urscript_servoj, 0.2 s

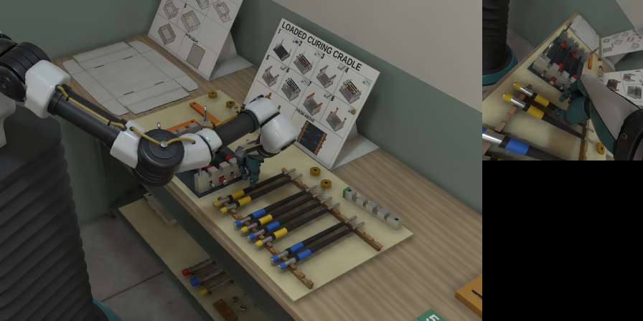R joints 9 63 75 98 -83 -81, 377 -525 64, 1 0 -100, 42 91 0, 7, tips 15 31 125, 15 62 126, 6 44 74, -10 40 66, -21 39 60. Torso joints 348. Base. Camera -828 -1203 1138, 70 41 -59, 50 -87 0
servoj([0.1630, 1.0965, 1.3010, 1.7167, -1.4484, -1.4189])
rq_move(236)
set_thumb([0.015, 0.031, 0.125])
set_index([0.015, 0.062, 0.126])
set_middle([0.006, 0.044, 0.074])
set_ring([-0.010, 0.040, 0.066])
set_little([-0.021, 0.039, 0.060])
set_torso([0.348])
set_base([0.000, 0.000, 0.0000])

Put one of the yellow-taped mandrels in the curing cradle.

servoj([0.1737, 1.0786, 1.2837, 1.6981, -1.4542, -1.4302])
rq_move(235)
set_thumb([0.014, 0.031, 0.125])
set_middle([0.006, 0.044, 0.075])
set_base([0.000, 0.000, 0.0001])
